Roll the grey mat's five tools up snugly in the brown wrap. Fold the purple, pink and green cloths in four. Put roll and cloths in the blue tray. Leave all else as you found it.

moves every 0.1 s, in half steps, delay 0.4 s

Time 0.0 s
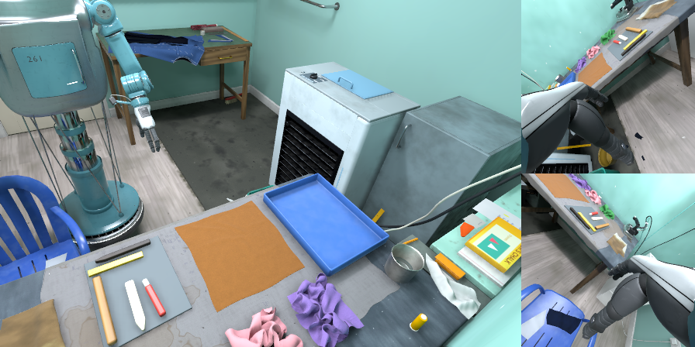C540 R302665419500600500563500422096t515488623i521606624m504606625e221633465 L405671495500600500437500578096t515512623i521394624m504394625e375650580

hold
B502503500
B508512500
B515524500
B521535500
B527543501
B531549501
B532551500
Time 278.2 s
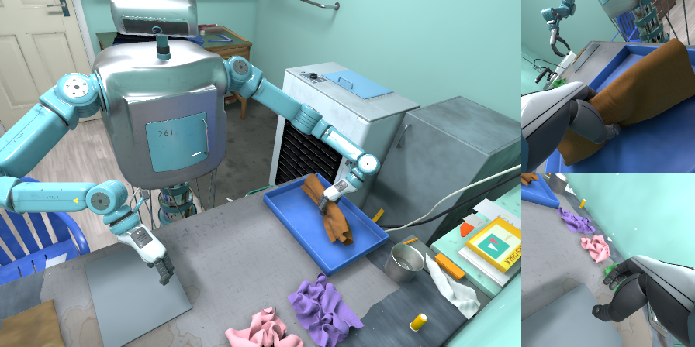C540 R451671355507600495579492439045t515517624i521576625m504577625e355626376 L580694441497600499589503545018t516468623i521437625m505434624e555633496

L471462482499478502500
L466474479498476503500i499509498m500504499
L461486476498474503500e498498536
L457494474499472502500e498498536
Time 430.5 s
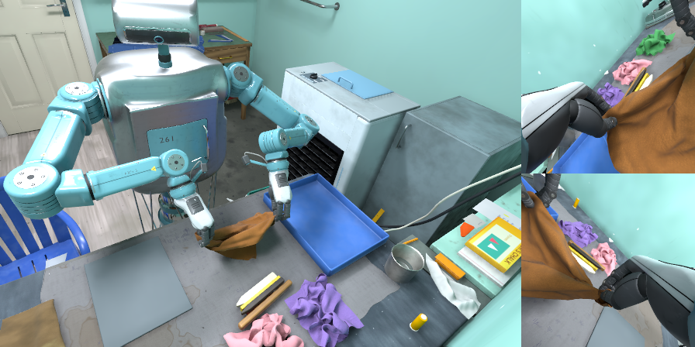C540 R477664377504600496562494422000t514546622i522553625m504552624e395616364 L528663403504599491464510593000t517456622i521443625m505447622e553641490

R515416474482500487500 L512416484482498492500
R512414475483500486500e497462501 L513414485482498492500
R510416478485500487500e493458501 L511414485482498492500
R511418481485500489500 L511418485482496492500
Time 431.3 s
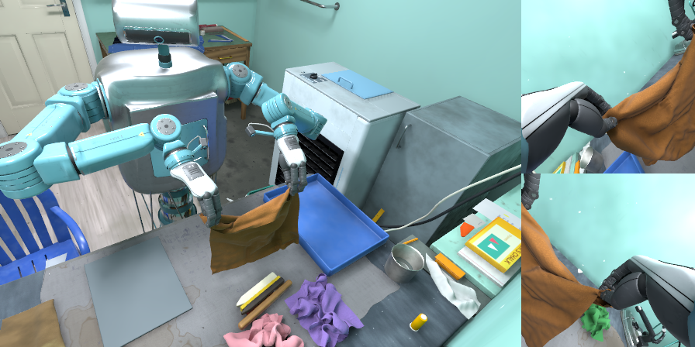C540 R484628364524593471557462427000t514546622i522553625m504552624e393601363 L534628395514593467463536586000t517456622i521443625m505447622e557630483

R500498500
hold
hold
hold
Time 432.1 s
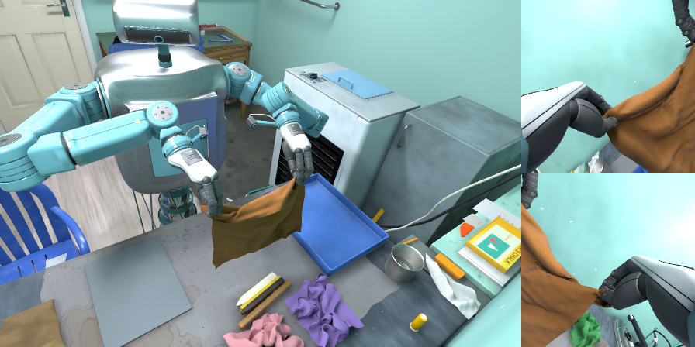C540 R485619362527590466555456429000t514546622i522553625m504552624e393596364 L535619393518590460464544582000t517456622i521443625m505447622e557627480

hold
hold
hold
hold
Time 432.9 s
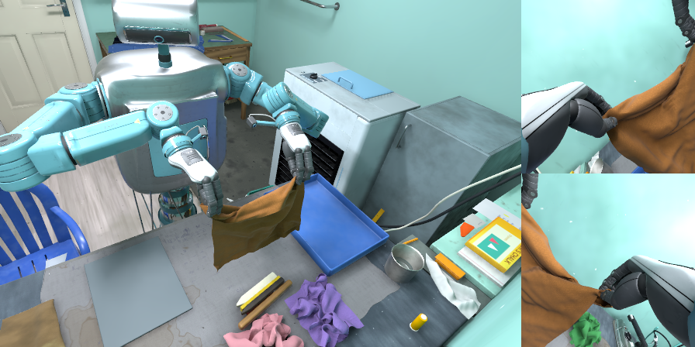C540 R485619362527590466555456429000t514546622i522553625m504552624e393596364 L535619393518590460464544582000t517456622i521443625m505447622e557627480

R493500496 L508500507
R484500491 L518500513
R481500489 L523500515
R484500488 L522500514
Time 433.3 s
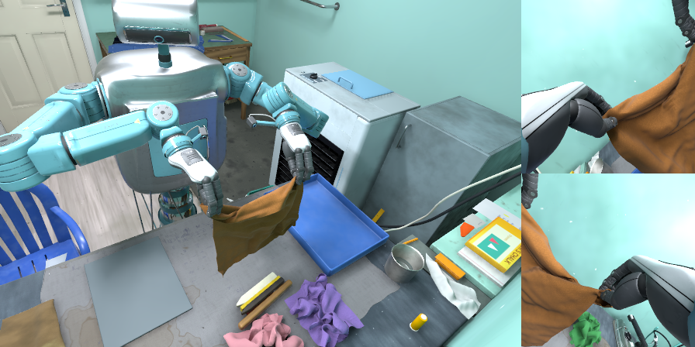C540 R485619362527590466555456429000t514546622i522553625m504552624e393596364 L535619393518590460464544582000t517456622i521443625m505447622e557627480

R491500492 L514500508
hold
hold
L502500501
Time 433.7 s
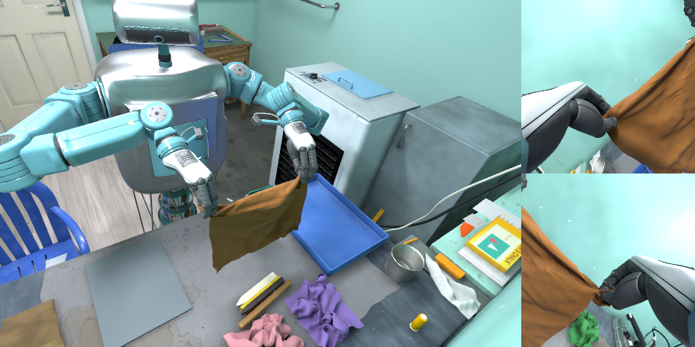C540 R482619360527590466555456429000t514546622i522553625m504552624e390597363 L539619396518590460464544582000t517456622i521443625m505447622e558627484

hold
hold
hold
hold
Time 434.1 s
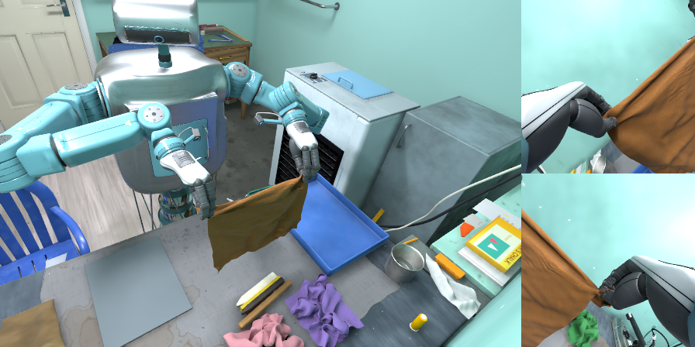C540 R481619360527590466555456429000t514546622i522553625m504552624e388597363 L540619396518590460464544582000t517456622i521443625m505447622e559627486

hold
hold
hold
hold
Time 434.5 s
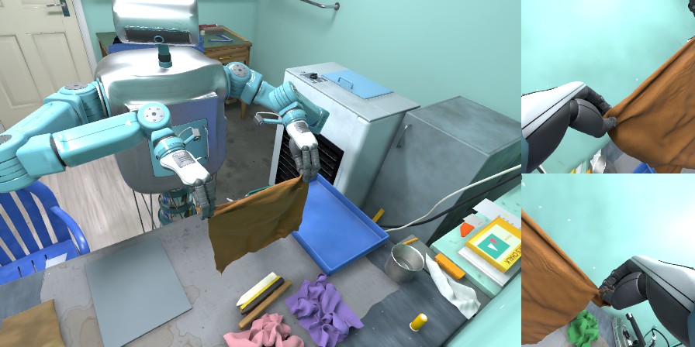C540 R481619360527590466555456429000t514546622i522553625m504552624e388597363 L540619396518590460464544582000t517456622i521443625m505447622e559627486

hold
hold
hold
hold
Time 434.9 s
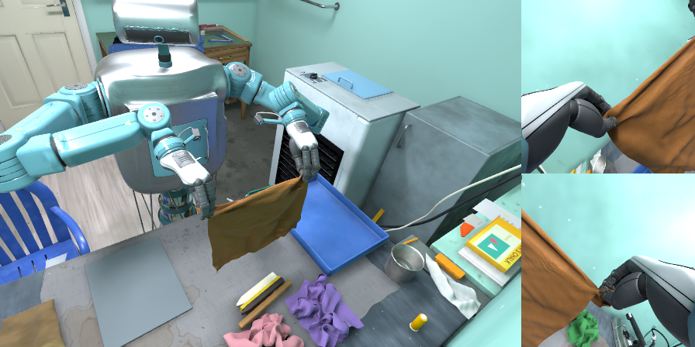C540 R481619360527590466555456429000t514546622i522553625m504552624e388597363 L540619396518590460464544582000t517456622i521443625m505447622e559627486

hold
hold
hold
hold
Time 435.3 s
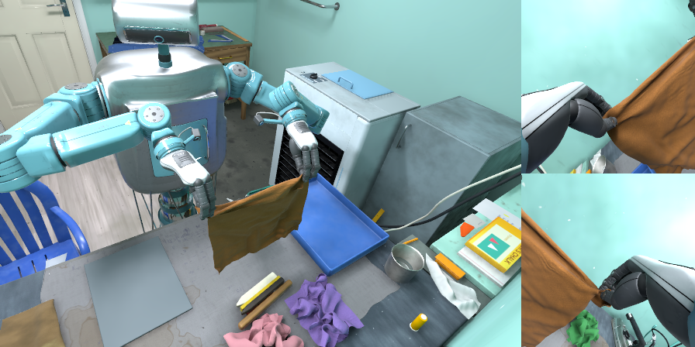C540 R481619360527590466555456429000t514546622i522553625m504552624e388597363 L540619396518590460464544582000t517456622i521443625m505447622e559626486

hold
hold
hold
R495516493504500505500 L492514491505500503500
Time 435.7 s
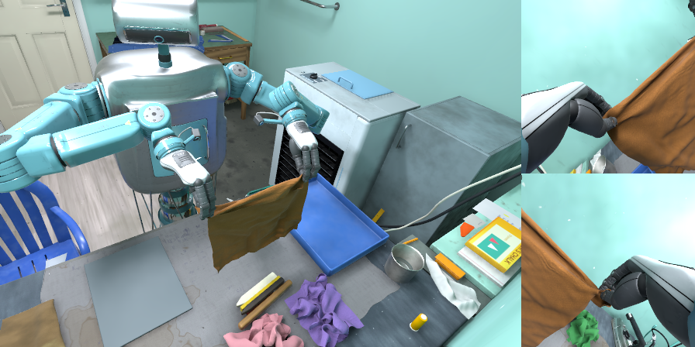C540 R481619360527590466555456429000t514546622i522553625m504552624e388597363 L540619396518590460464544582000t517456622i521443625m505447622e559626486

R491530488509500508500 L484530484511500504500
R490542494513500510500 L483542490517500507500
R490548506515500513500e498508499 L486546504518498508500
R487546518515500513500e498504499 L486546517518500508500
R484540528515500511500 L483542527517500507500
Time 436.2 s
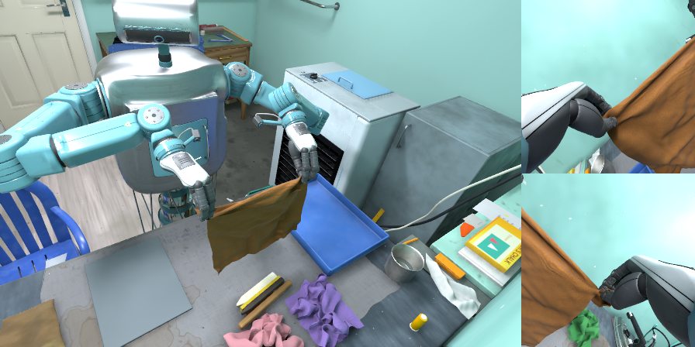C540 R481620360526591467556458429000t514546622i522553625m504552624e388597363 L539620396517590461463543583000t517456622i521443625m505447622e558627485

R480538532513500510500 L480538532517500507500
R479538534514500512500 L479536534517500507500
R480538532514500512500 L480538532517500507500
R481538533514500512500 L480538532517500510500
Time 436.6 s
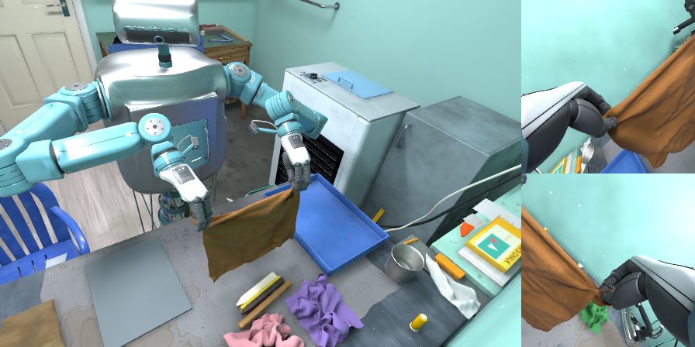C540 R478631362518596478559471425000t514546622i522553625m504552624e387599363 L535631397512596474461528588000t517456622i521443625m505447622e557629482

R480538532516500512500 L480536532518500508500
R480536532518500513500 L480536532518500508500
R480536532515500513500 L480538532518500508500
R481538533515500513500 L480538532518500508500e500504509
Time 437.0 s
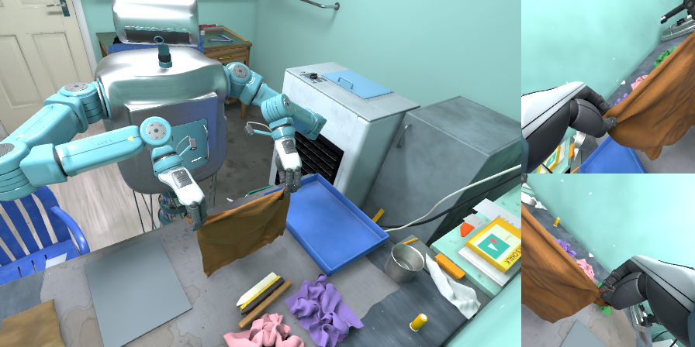C540 R474639369510599487561484422000t514546622i522553625m504552624e387602363 L530639405507599486460516590000t517456622i521443625m505447622e556631484

R480538532515500513500 L480538532518500508500e500504509
R480538532515500511500 L480536532517500507500e503498511
R480540532513500510500 L480538532517500507500e507494513
R480538532513500510500 L481540530517500507500e505498512
